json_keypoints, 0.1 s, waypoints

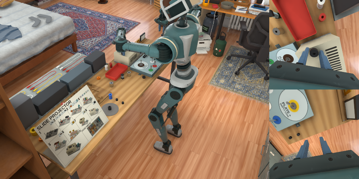R 390 -474 153, 0 -1 -100, 99 -17 0, 38. L 524 20 122, -1 0 -100, 82 -57 0, 35. Base. Camera -457 1410 1201, 39 -63 -67, -85 -52 -1
{"right": {"points": [390.0, -473.1, 272.7, 361.8, -468.9, 152.7, 418.6, -478.7, 152.8]}, "left": {"points": [524.5, 20.7, 242.1, 546.2, 4.6, 122.0, 501.0, 36.2, 122.3]}, "base": [0.0, 0.0, 0.000]}

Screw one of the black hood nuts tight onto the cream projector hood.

{"right": {"points": [389.8, -473.6, 272.2, 361.5, -469.4, 152.2, 418.3, -479.2, 152.3]}, "left": {"points": [524.2, 21.1, 242.7, 550.9, 16.4, 122.6, 496.4, 24.6, 122.8]}}
